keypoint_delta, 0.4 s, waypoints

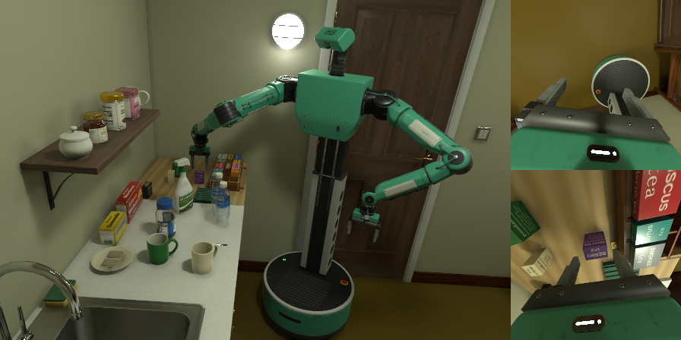R -266 809 1818, -1 98 -18, 100 0 -5, 65. L 553 922 1395, 0 100 0, -88 0 48, 110. Base. Camera 1804, 2 41 91, 100 -6 0

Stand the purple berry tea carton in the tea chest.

R500519500500500502500500500 L500500500 B500500500
